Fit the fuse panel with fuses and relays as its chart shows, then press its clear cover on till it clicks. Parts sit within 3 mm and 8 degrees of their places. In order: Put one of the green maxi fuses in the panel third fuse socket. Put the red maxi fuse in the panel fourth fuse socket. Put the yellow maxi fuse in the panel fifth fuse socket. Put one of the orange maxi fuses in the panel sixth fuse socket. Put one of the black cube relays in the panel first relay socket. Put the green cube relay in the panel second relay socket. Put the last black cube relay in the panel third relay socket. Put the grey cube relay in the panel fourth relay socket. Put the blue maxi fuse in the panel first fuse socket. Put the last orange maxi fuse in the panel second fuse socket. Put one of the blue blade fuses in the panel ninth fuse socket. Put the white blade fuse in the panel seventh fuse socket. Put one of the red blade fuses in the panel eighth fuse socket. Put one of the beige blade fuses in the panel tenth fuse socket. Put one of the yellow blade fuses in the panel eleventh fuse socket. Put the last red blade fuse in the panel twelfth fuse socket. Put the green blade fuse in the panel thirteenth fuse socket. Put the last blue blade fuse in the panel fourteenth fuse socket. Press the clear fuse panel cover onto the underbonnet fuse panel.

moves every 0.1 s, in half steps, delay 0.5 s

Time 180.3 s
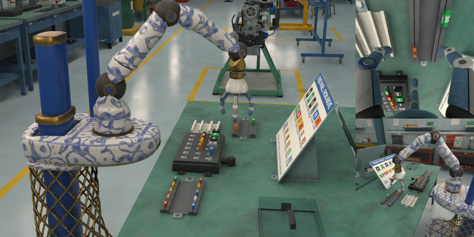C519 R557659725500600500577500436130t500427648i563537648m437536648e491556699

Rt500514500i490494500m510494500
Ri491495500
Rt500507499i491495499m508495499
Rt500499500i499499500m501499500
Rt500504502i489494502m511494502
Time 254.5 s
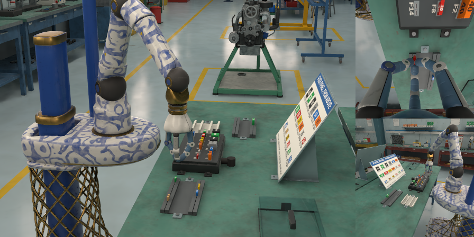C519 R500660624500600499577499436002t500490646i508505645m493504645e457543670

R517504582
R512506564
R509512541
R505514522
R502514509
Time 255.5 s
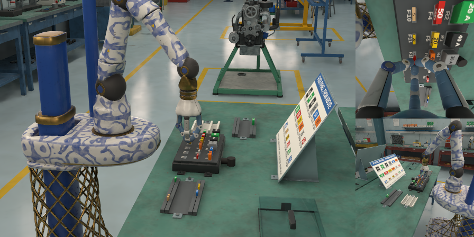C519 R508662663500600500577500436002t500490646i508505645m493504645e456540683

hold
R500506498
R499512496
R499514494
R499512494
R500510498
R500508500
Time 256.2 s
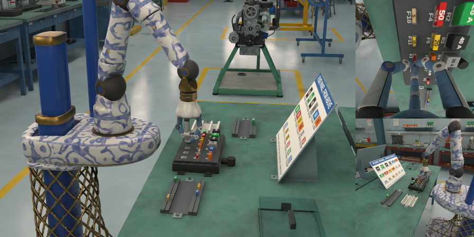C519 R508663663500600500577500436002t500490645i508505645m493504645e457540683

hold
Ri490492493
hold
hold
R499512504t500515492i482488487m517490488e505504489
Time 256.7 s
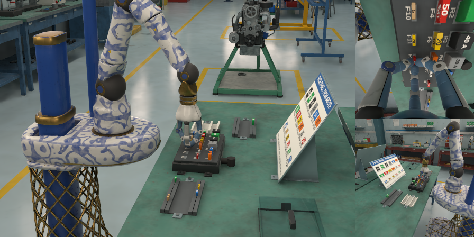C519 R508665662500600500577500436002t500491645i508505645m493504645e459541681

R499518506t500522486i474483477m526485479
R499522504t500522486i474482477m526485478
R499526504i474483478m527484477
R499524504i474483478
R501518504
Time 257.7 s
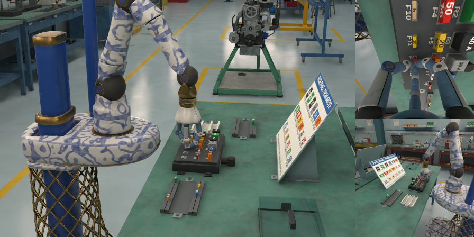C519 R507667662500600500577500436000t500493644i506506644m494505644e460542679

R501496504t500499500i501500500m499500500
R502488502t500499499i501500499m500500499
R500478500t500498499i502500499m500500499
R494470480
R491472457t500498501i502501501m498501500
R487480431t500497502i503501502m496502501
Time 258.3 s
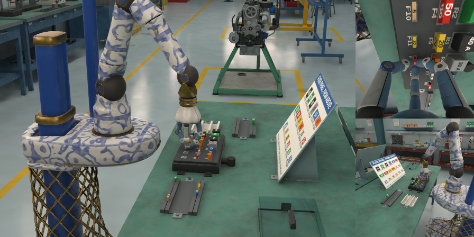C519 R507667662500600500577500436005t500490645i508507645m491506645e459541680

R482490414t500497503i504501503m496502502
R478498405t500499501i500499500m501498500
R479502403t500499501i502500501m498500501
R478504405
R480506405
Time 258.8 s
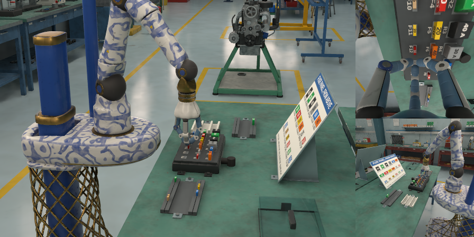C519 R506661654500600500577500436010t500487645i510508645m490507645e455540681

R480510405
R479512409
R483516422
R488520442
R493522466
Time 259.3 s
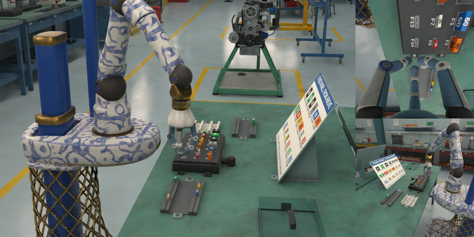C519 R500661629500600501577501436014t500485647i513508646m487507646e457544669

R497520485
R498516498
R500510500498500500500
hold
R500502500
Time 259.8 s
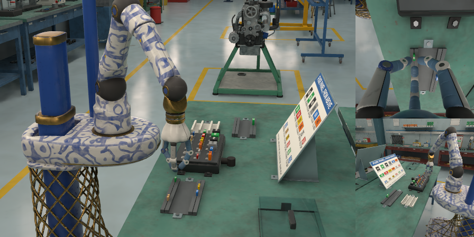C519 R497666611500600501577501436015t500485647i513508647m487508646e459549658

hold
hold
hold
R500510502
R500518502e501506488
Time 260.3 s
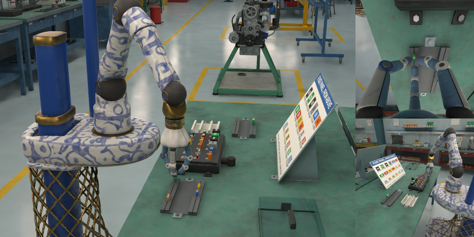C519 R496668610500600500577500436015t500485647i513508647m487508646e460550657

R500520500e501508486
R500518500e502506490
R500512500
R500506500t500502500i498499500m502499500
R498502498t500503498i496498498m503498498
Rt500501500i499499500m501499500
R500500498t500503499i497498499m503499499
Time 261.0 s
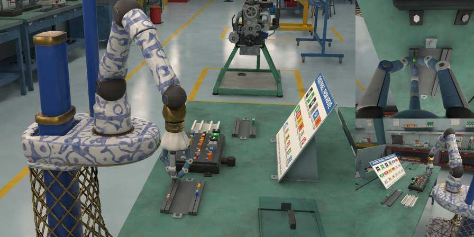C519 R496672610500600500577500436015t500485647i513508647m487508646e461551654

Rt500505498i493496497m507497497
Rt500503501i498499501m502499501
Rt500501500i499499500m500499500
Rt500504497i494496496m505497497
Rt500508495i488493492m511494493
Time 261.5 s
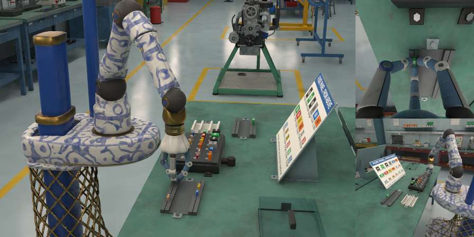C519 R496673610500600500577500436010t500487646i511507646m488506646e461552653

hold
R498498500t500508496
R500492500i490494494
R502484502t500508496
R503474515
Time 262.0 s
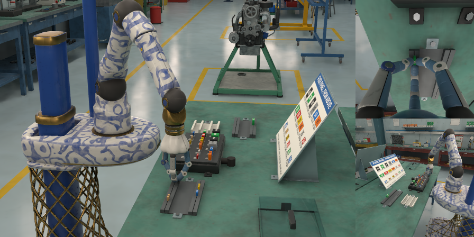C519 R496673610500600500577500436004t500489645i508505645m491505645e461552653

R507466532
R514466556
R519470578
R520472593
R521476597
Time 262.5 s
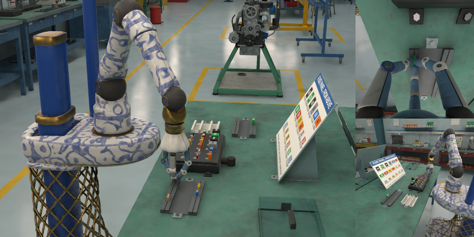C519 R496671611500600500577500436003t500490645i508505645m492504644e460550656

R523480599
R523482597
R520488584
R516498567
R509508541i491493494
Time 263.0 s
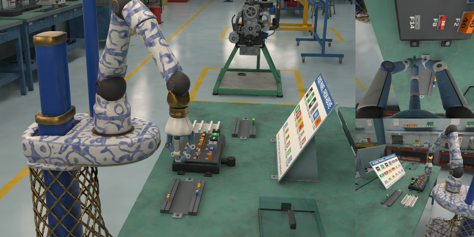C519 R501663629500600500577499436003t500490645i508505645m492505644e457543671

R505514522
R502514509
R500510502
hold
R500502498
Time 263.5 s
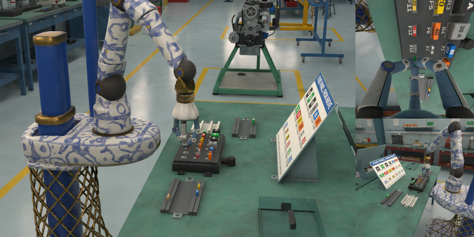C519 R506660651500600499577500436003t500490645i508505645m492505644e456540680

hold
hold
hold
R500506498
R501512494
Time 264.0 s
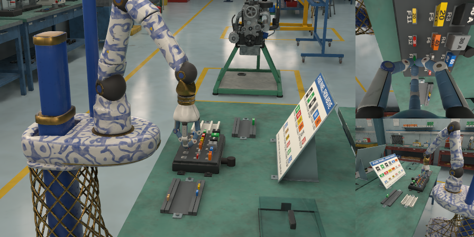C519 R506663653500600500577500436003t500490645i508504645m492504644e457541679

R502514492
R501512494
R500508498
R500508500
hold
hold
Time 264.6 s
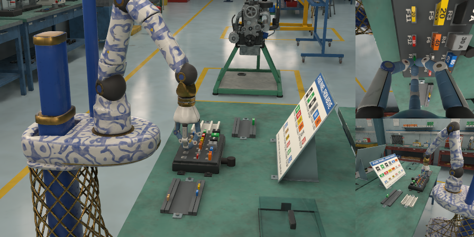C519 R506664652500600500577500436003t500490645i508504645m492504644e459542677

R498500502
R498494502
R498494502i491492494m508495495
R497496503
hold
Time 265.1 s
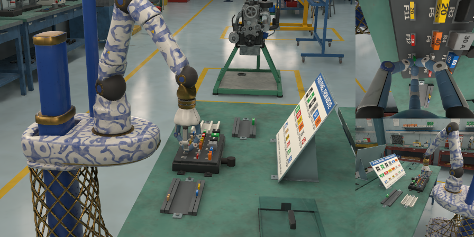C519 R506665651500600500577500436002t500490645i508504645m493504644e459542677

hold
R500502498
R499508496
R500510498
R500508500
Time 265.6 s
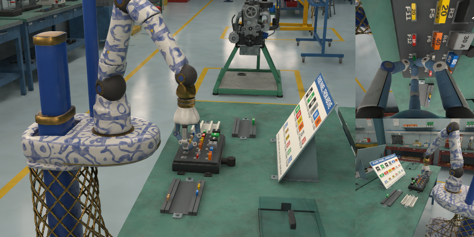C519 R506664652500600500577500436002t500490645i508504645m492504644e458541678

R500506500
R500506500
hold
hold
R500512502t500515492i483488488m515491490
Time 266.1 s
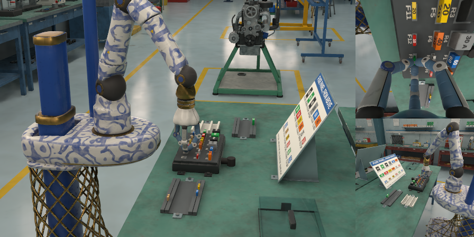C519 R506665651500600500577500436002t500490645i508504645m492504644e459542677

R499518504t500522486i475484479m524486481
R499522504i475483478m524485480
R501526504t500521486
Ri474484478m525485479
R502518502t500520487
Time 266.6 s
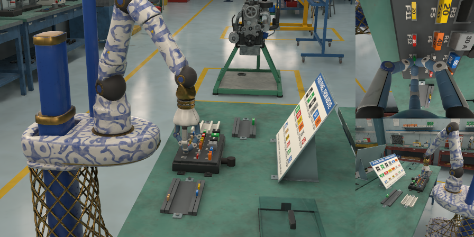C519 R506666651500600500577500436002t500490645i508504644m493504644e459542677

hold
hold
R502508502t500510495i486491491m514492491
R502500502t500499500i500499500m501500500
R501498504i501500500m499500500
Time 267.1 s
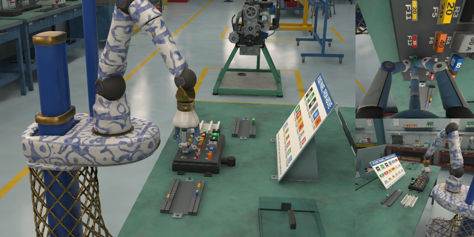C519 R506667652500600500577500436000t500492643i506505644m493504643e460542676

R502498502t500499499i501501499m499500499
R502488502t500499499i501500499m499500499
R500476498
R502468480
R505468458t500498501i502501501m498501501
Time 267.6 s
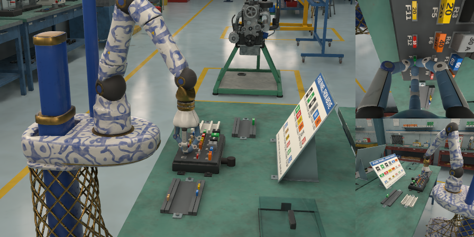C519 R506667652500600500577500436004t500490644i508506644m492505644e460542677

R507480430t500496502i504502502m496502502
R508490410t500496503i504501503m496502503
R510498400t500499501i500499500m501500500e515520444
R510504400t500499501i502500501m499501501
R510506400
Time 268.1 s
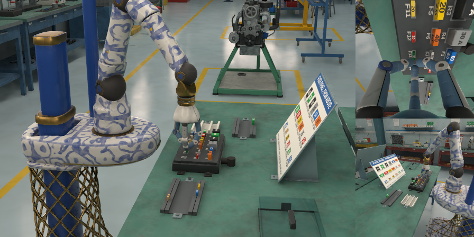C519 R506661648500600500577500436006t500489643i509506644m491506644e457541678

R510508402t500499501
R510508402
R510510402
R510512402
R509514406
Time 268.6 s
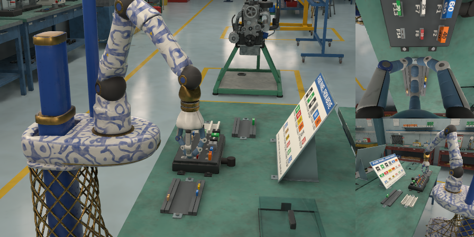C519 R509660622500600501577501436013t500485646i513507646m488508646e462547663

R508514420
R506516436
R505518460
R502518480
R501514494
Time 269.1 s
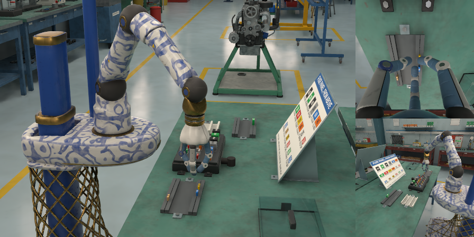C519 R512663596500600501576501436015t500484647i513508646m487508646e467558648

R500508500
R500504502
R500502500
hold
hold
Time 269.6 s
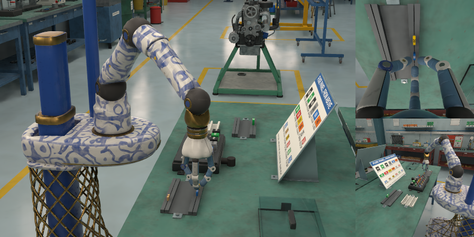C519 R513667586500600501577501436015t500484647i513508646m487508646e469565641

hold
R500510500
R500520500
R500522500
R500518500
R500512500
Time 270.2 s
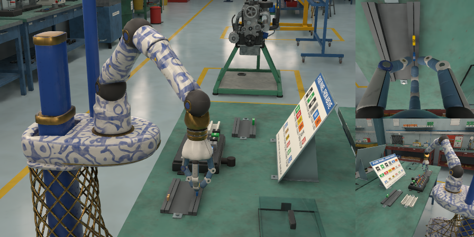C519 R513668586500600500577500436015t500484647i513508646m487508646e469565641

R500506500t500502500i498499500m501499500
R500502498t500503499i497498499m503498499
R498500498t500502500i499499500m501499500
R498500498t500503499i497498499m503498499
Rt500506497i493496496m507496496
